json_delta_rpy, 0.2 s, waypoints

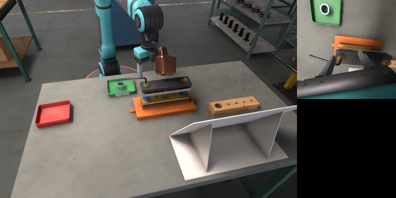R 608 338 188, 0 1 -100, -59 80 0, 70. Camera 1274 381 668, -72 -5 -69, -8 100 1

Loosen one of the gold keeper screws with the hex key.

{"arm": {"position": {"x": 43.6, "y": 42.6, "z": -1.6}, "rotation": {"roll": -0.2, "pitch": 0.3, "yaw": -11.4}, "grip": 0.64}}
